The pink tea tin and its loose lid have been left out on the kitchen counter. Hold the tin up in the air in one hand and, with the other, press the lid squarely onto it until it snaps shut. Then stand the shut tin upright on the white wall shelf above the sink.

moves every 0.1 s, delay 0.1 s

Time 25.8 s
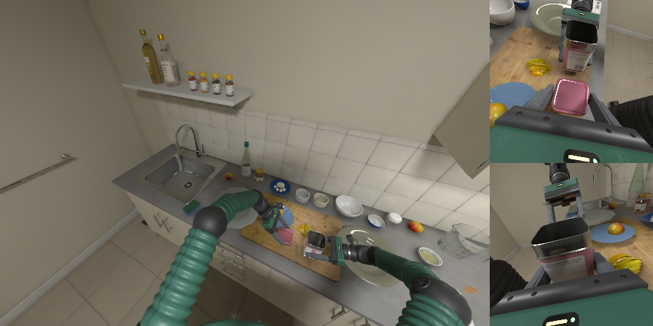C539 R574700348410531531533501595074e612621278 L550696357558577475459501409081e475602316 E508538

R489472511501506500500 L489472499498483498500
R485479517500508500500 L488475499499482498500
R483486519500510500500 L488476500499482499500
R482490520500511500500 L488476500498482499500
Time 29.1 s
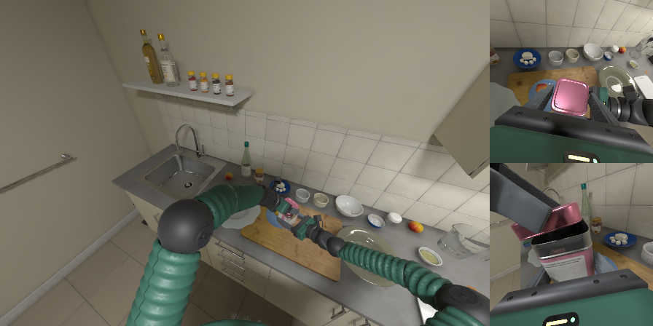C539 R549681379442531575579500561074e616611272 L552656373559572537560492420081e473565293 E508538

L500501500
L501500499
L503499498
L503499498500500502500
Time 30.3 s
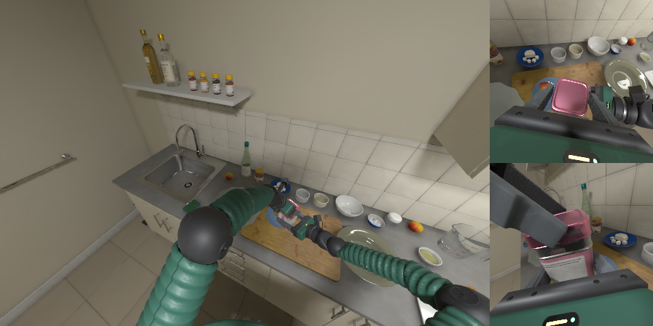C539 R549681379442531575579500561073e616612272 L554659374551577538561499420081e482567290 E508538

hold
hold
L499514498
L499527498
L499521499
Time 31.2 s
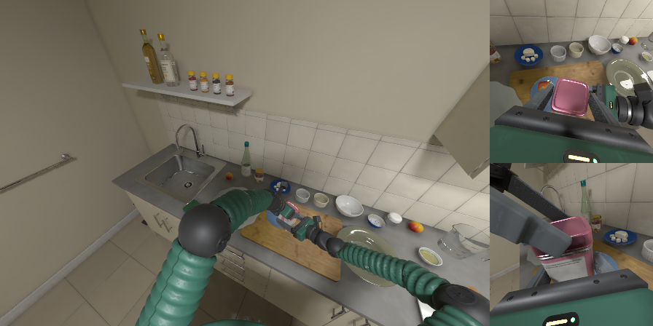C539 R549683379442532575579500561073e616612272 L554665374552576539561499420081e481569293 E508538

R498489499 L498498498
L497488499
L498489498
hold
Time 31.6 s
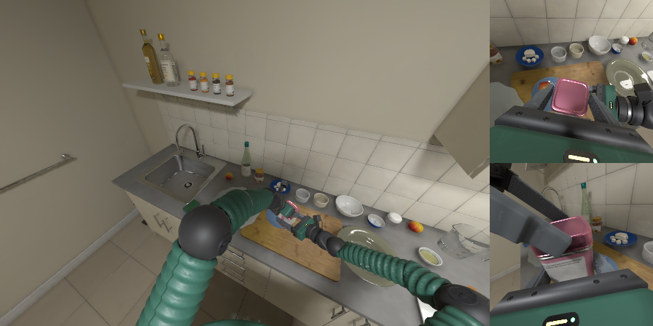C539 R549681379442531575579500561073e616611272 L554662374551576539561500420081e482568291 E508538

hold
hold
L498498499500500500500
hold
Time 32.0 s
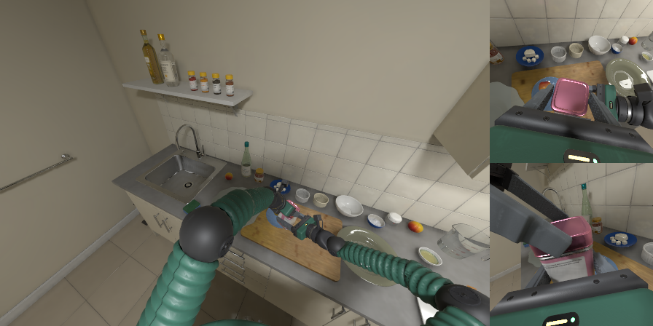C539 R549680379442532575579500561073e616611272 L554662374551577539561500420081e483568291 E508538

hold
hold
L498497499500500500519
hold
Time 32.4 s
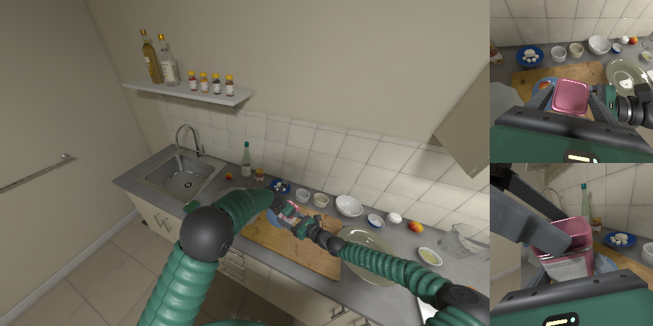C539 R549681379442531575579500561073e616611272 L554662374551577539561500421081e483568291 E508538

hold
hold
hold
L496494496
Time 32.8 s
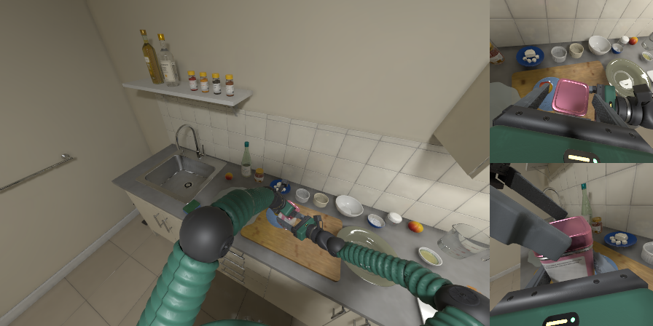C539 R549681379442531575579500561073e616612272 L554662374551577539561500421100e483568291 E508538

L493487494499500500500
R498492498 L487477490
R497486498500501500500 L481470485
R496475497 L471473478
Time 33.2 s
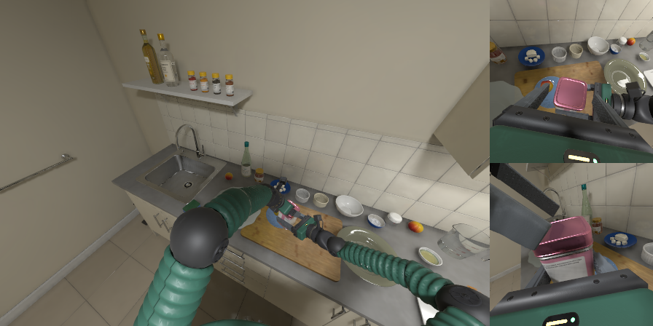C539 R549680379442531575579500561073e615611271 L551655371551577539561499421100e481565287 E508538

R496466496501501500500 L462483472
R496457496501501500500 L457493468
R495450496501502500500 L455500468
R495447496500502500500 L454504470499499500500
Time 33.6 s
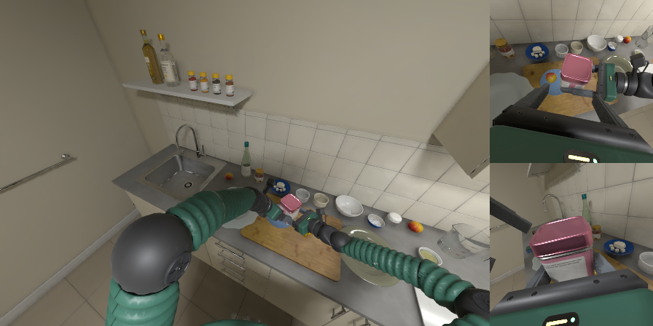C539 R548665378443531576580500560073e616603268 L536650360551577539561500421100e470555278 E508538

R495447495 L452505473
R496447495501501501500 L450505476499499500500
R497448496501502501500 L449505479500498500500
R496448496 L448506482500497500500
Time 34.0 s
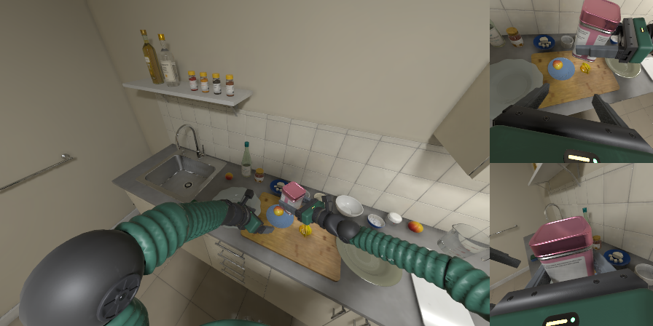C539 R547643377445531578582500558073e613587261 L516652350551577540562499422100e459549268 E508538

R496447496501502500500 L446507485499497501500
R496447496 L446507486499497501500
R496447496500502501500 L446507486499497500500
R496447496500502501500 L446506486500497500500
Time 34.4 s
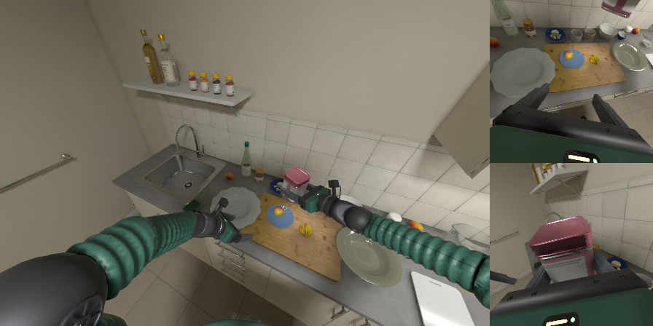C539 R546622375447530579583500556073e604571253 L494654344549577542566499425100e454547261 E508538

R496447496 L446506486500497500500
R496452496501501500500 L447506486500497501500
R497458497501502500500 L447506487499497501500
R498468498 L448506487499497500500
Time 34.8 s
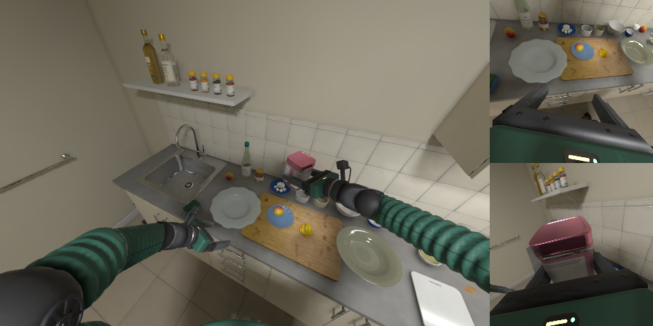C539 R545602374449530580584500554073e586556246 L473657339547577544569500428100e451546257 E508538

R499478498500501501500 L448506487499497500500
R500487499 L451506488500497501500
L456505489500497501500
L467503491
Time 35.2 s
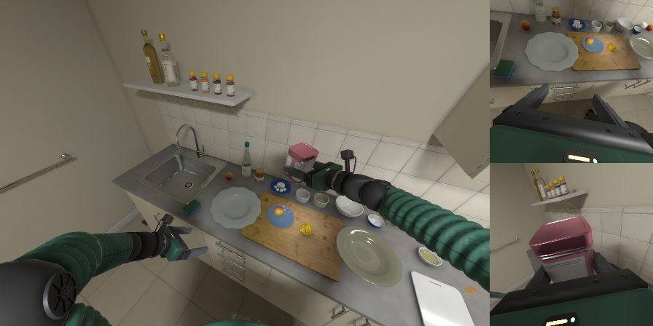C539 R545594374450530581585501552073e578551243 L452660334545577546572499431100e447547259 E508538

L479502493
L489500496
hold
L500499499500499500500
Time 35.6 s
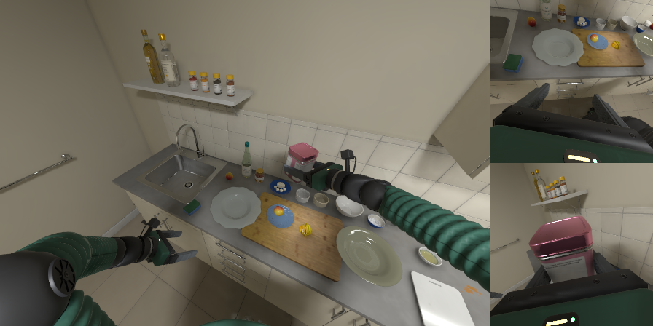C539 R545594374450530581585501552073e578551243 L443661332544577546573499431100e444547261 E508538

hold
hold
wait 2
R501498497 L501498499
R502498497 L502499499
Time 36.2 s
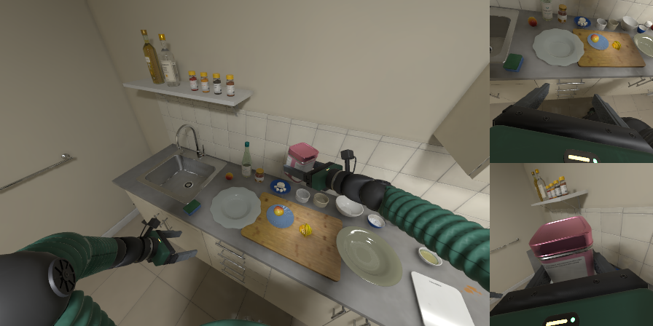C539 R545594374450530581585501552073e578551243 L444661332544577547573499432100e444547262 E508538

hold
hold
hold
hold
B501503500
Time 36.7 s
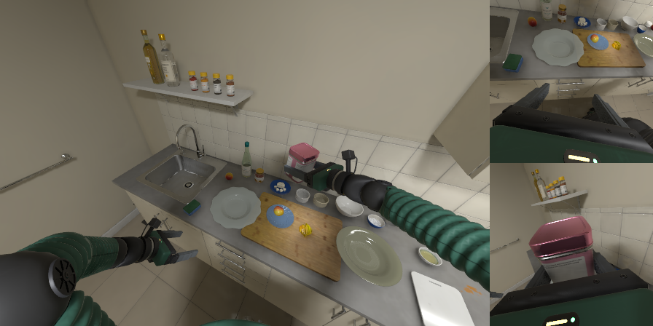C539 R546594374450530581585501552073e578551243 L444661332544577547573499432100e444547261 E508538

B501507499
B502511498
B503516497
B505521496
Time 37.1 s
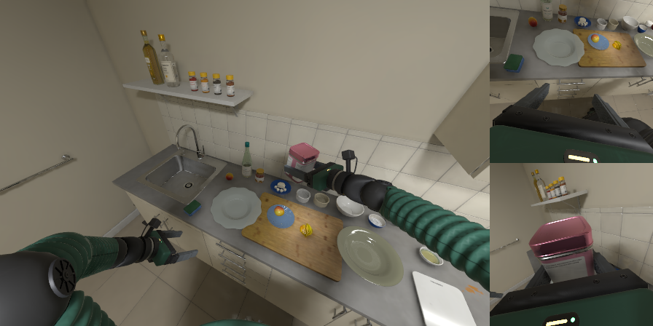C539 R545594374450529581585501552073e577551243 L443661332544577547573499432100e443547262 E508538

B505525495
B506529495
B507533494
B508536493
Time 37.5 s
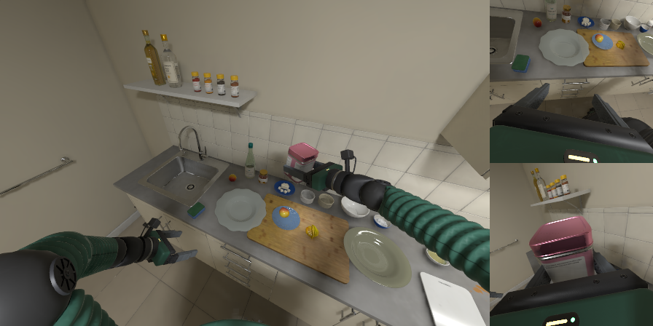C539 R545594374450530581585501552073e577551243 L443661332544577547573499432100e443548262 E508538

B509540493
B509544492
B510547491
B511550491
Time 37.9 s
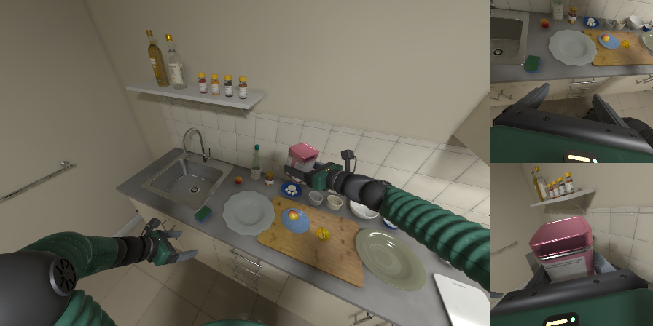C539 R545594374450530581585501552073e577551243 L443661332544577547573499432100e443548262 E508538

B512554490
B512557489
B513559489
B513562489
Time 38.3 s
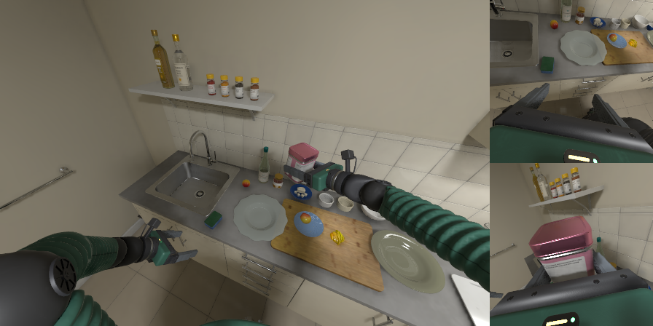C539 R545594374450530581585501552073e577551243 L443661332544577547573499432100e443548262 E508538

B514564489
B514565488
B515567488
B515569488
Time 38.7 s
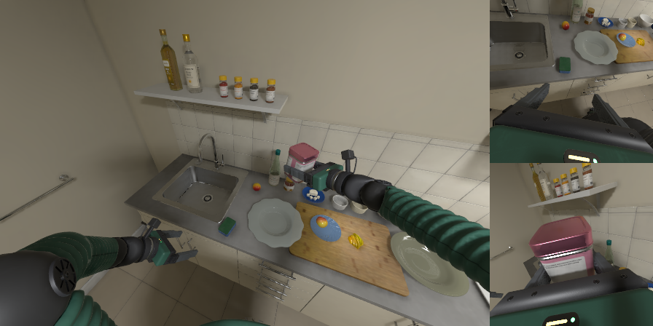C539 R545594374450530581585501552073e578551243 L444661332544577547573499432100e444548262 E508538

B515570487
B515570487
B516571487
B516571487
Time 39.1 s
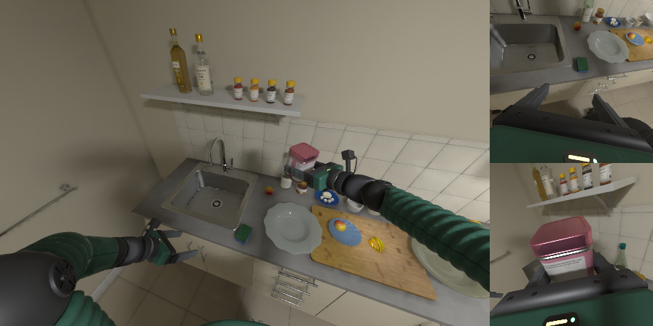C539 R546594374450530581585501552073e578551243 L444661332544577547573499432100e444547262 E508538

B515571487
B515571487
B515570487
B515569487
